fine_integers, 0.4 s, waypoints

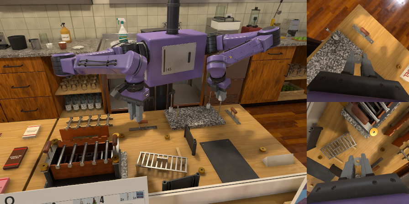R 370 -331 212, 0 0 -100, -81 -59 0, 20. L 315 145 168, -11 42 -90, 96 26 0, 20. Base. Camera 971 -538 636, -79 37 -49, 42 91 0
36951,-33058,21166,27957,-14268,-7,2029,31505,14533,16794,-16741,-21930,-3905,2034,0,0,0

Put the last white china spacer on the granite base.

36962,-33036,21170,27952,-14265,-5,2,31073,15595,15040,-16716,-21853,-3858,0,-1,0,-5
